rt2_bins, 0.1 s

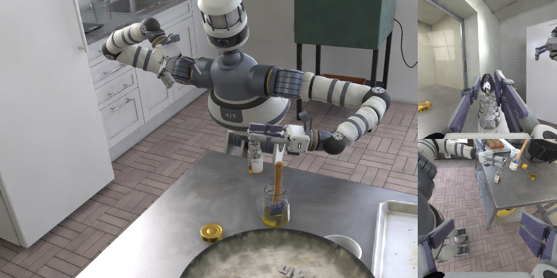R 251 -70 189, 23 70 -68, 97 -22 10, 120. L 410 264 130, 50 -83 23, -85 -52 -3, 28. Camera 1453 790 778, -73 -48 -49, -50 86 -9

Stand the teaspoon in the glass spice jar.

0 128 128 128 128 128 128 0 124 134 136 128 128 128 145
